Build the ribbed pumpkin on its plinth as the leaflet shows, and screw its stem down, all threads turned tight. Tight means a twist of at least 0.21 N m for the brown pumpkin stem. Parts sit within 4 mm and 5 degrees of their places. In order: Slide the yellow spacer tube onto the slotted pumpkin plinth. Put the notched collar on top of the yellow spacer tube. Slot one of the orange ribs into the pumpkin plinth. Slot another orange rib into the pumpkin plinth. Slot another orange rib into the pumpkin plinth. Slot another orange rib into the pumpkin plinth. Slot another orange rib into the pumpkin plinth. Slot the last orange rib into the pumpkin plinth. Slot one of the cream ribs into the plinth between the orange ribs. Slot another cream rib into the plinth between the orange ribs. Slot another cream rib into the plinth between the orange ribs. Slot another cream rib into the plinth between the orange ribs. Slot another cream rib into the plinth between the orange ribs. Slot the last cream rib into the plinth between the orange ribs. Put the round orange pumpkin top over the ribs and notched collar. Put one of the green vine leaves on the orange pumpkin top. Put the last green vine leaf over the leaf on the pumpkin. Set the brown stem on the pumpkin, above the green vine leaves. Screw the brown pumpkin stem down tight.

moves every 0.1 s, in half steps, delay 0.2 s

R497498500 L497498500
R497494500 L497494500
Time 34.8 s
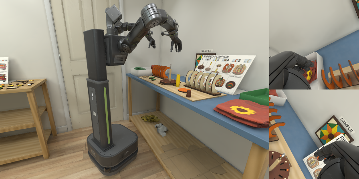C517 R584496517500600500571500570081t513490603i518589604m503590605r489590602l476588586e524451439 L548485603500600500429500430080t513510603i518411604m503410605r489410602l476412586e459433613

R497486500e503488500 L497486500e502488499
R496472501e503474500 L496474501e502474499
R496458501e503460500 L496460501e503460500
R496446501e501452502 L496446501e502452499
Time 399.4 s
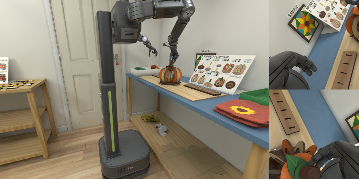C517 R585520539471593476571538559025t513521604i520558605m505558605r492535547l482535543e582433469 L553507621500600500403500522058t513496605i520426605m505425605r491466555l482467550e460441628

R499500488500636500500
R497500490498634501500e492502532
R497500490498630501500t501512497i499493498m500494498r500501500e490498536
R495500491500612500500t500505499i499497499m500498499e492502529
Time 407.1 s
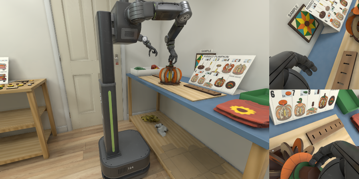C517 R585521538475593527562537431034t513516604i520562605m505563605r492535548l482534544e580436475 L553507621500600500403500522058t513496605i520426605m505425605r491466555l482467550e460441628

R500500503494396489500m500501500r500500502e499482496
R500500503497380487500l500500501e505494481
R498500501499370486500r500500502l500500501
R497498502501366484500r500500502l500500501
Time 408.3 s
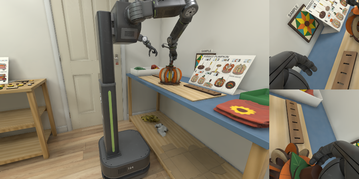C517 R584521539495599484534516593036t513515604i520564605m505564605r492534556l482533550e583433461 L553507621500600500403500522058t513496605i520426605m505425605r491466555l482467550e460440628

R499500496514394505500e499630460
R500500490513390507500
R499500493515392509500
R498498497512408509500t500505500i500496500m500496500
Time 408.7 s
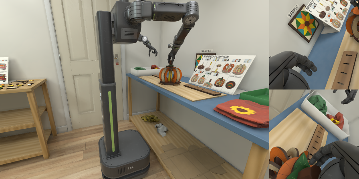C517 R585521539503600491472510596036t513515604i520564605m505564605r492534556l482533550e584447453 L553507621500600500403500522058t513496605i520426605m505425605r491466555l482467550e460441628

R496498498508432507500
R496500498504460505500i500496500
R498500497501480502500t500503500i500496500m500496500
Rt500503500i500496500m500496500
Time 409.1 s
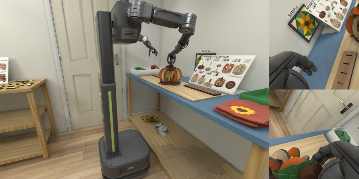C517 R585521539501600499424501565031t513518604i520561605m505561605r492534556l482533550e582458458 L553507621500600500403500522058t513496605i520426605m505425605r491466555l482467550e460441628

Rt500498500i500496500
Ri500501500m500496500
Rt500501500i499500500m500501500
R500498497500508500500t501514497i499494498m500496498r500500499l500500499
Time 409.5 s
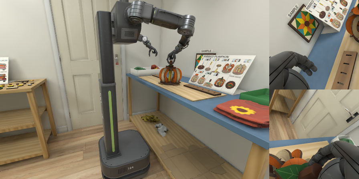C517 R585521539500600500419500558025t513520604i520558605m505558605r492534556l482533550e582459460 L553507621500600500403500522058t513496605i520426605m505425605r491466555l482467550e460441628

R500500497500520500500t502525493i499488497m500491496r500500497l501500498
R499500496500542500500t502522493e504492469
R498502497500566500500i498488497m500491497l501500498
R498502497502586499500t503521493m499491497r500500498l500500498e507472447
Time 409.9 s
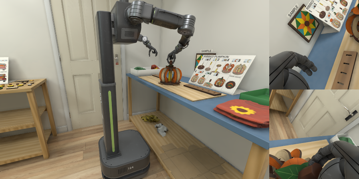C517 R585521539500600500422500562022t513522604i520557605m505556604r492534555l482533550e582459459 L553507621500600500403500522058t513496605i520426605m505425605r491466555l482467550e460441628

R500502497502596499500t504524491i498487496m499489496r500500498
R500502497502598499500t504527490i498486496m499488496r500500498l500500498
R499504496501596502500t504528489i498484495m500487495r500500498
R498504497504584502500r500500498l501501498
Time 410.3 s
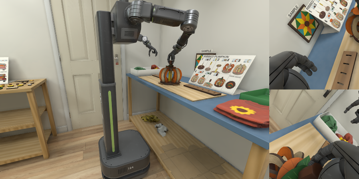C517 R585521539501600499458501591022t512522604i520557605m505556604r492534552l482533547e583454450 L553506621500600500403500522058t513496605i520426605m505425605r491466555l482467550e460440628

R498502497504570502500r500500498
R498502497503558500500t506528488i497485495r500501498l500500498
R498504497500554500500
R500502497500552500500
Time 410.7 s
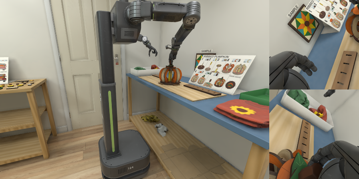C517 R585521539500600500510500600021t510522604i521555605m505555604r492534550l483534545e583447447 L553507621500600500403500522058t513496605i520426605m505425605r491466555l482467550e460440628

R500502497500552500500t509528489r499501499l500501499
R500502497500554500500
R499502496500554500500
R499502496499554498500
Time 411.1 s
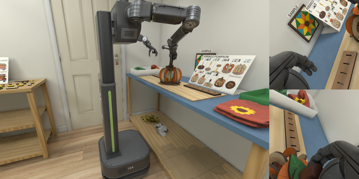C517 R585521539500600500540500591020t509522604i520555605m505556604r492535548l482533544e583453446 L553507621500600500403500522058t513496605i520426605m505425605r491466555l482467550e460440628

R499502496499552498500t510529488r500501499l500501500e497522525
R498502497499548498500
R499502496500542500500
R499502496500530500500
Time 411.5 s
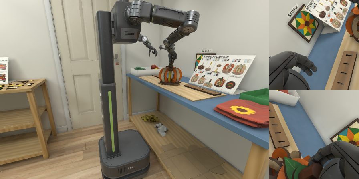C517 R585521539500600500567500574021t510522604i520555605m505556604r491535547l482535543e582458449 L553507621500600500403500522058t513496605i520426605m505425605r491466555l482467550e460440628

hold
hold
Rt511529488
hold
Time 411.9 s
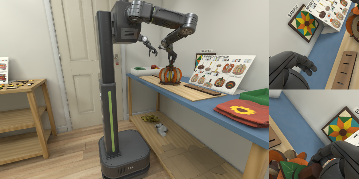C517 R585521539500600500580500560021t510522604i520555605m506556604r491536547l482535543e582460451 L553507621500600500403500522058t513496605i520426605m505425605r491466555l482467550e460440628

hold
R499502498500510500500t512529488
R499502498500524500500e500500523
R498502497500536500500e501492537
R498502497499540498500e503480543
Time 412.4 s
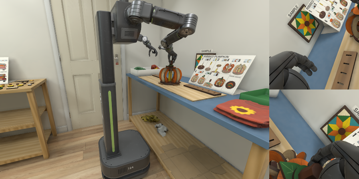C517 R585521539500600500582500557021t510522604i520555605m506556604r491536547l482535543e581460452 L553507621500600500403500522058t513496605i520426605m505425605r491466555l482467550e460440628

R499502498497532500500t513529488
hold
R498502497500508500500
R498502497500504500500
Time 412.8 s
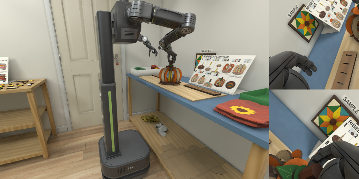C517 R585521539500600500592500540021t510522604i520555605m506556604r491536547l482535543e582458457 L553507621500600500403500522058t513496605i520426605m505425605r491466555l482467550e460441628

Rt514529487i497485494
Rt512528489i497485495
R499502498500496500500t507514496i499493498m499494498e502488503
R499502498500486500500t499500500i501500500m500500501e506470501
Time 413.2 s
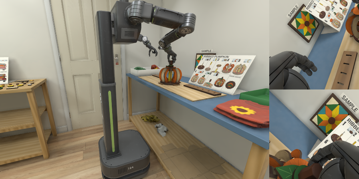C517 R585521539500600500592500538021t511522604i520555605m506556604r491536547l482535543e582458458 L553507621500600500403500522058t513496605i520426605m505425605r491466555l482467550e460441628

R499502498500478500500t500499500i500501500m500501500
R499502498498474501500t500499500i500502500m501502500
R499502498498480501500t501499500i499502500m501502500
R498500497500488500500t501497500i500503500m500503500
